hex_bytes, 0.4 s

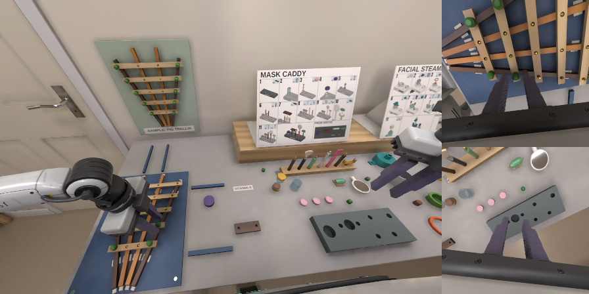R 433 349 197, 0 100 1, 86 0 -51, 30. L -203 493 157, 15 99 1, -4 0 100, 30. Base. Head -7 45. Camera 542, 0 71 71, 100 0 0

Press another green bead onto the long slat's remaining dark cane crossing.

9B7888B15800800800C429B97855227F58377FEC3E800800800800800
